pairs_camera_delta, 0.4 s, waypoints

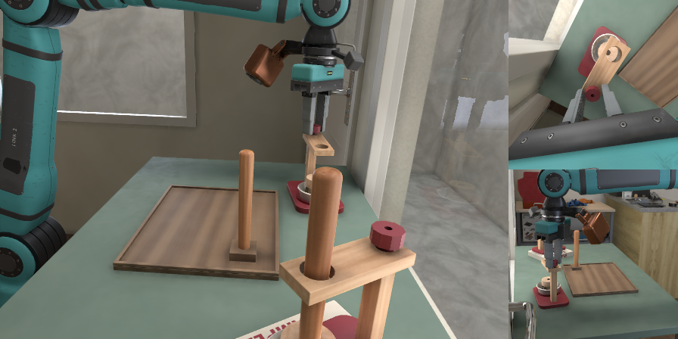R 120 -86 722, -3 94 34, -69 23 -68, 32. Camera 299, 4 -94 -34

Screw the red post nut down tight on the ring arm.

position x=+0 y=-1 z=+0 rotation rx=+0.6 ry=-25.1 rz=-8.6
